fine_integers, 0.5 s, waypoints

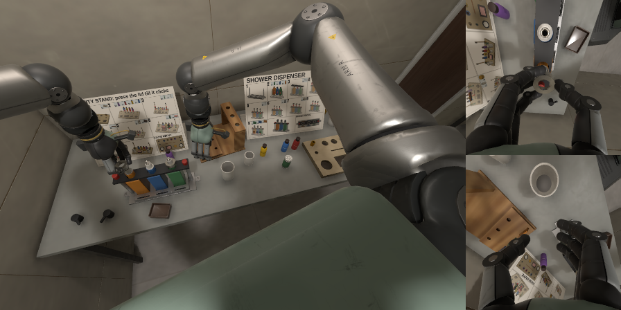R 550 -123 168, -1 0 -100, -77 63 0, 44, tips 0 -32 145, 23 30 147, 0 30 147, -23 30 147. L 579 165 220, 1 0 -100, -98 19 -1, 31, tips 0 26 144, 23 -5 147, 0 -22 146, -23 -7 146. Base. Head -26 55. Camera 122 -31 744, 51 -25 -82, -43 -90 0
55048,-12326,16757,13399,-28350,-25,4418,0,-3185,14482,2303,3011,14690,0,3003,14675,-2303,3005,14680,57873,16547,22039,-20016,24159,-99,3083,0,2605,14429,2303,-523,14719,0,-2248,14625,-2303,-748,14619,0,0,0,-4460,9594

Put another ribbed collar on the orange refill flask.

55061,-12304,16747,13398,-28345,-11,4386,0,-3199,14460,2303,3037,14692,0,2978,14673,-2303,3058,14673,58475,16455,20164,-20721,24964,1852,1608,0,1058,13904,2303,220,14379,0,-1476,14360,-2303,14,14320,8,-4,-4,-4454,9594
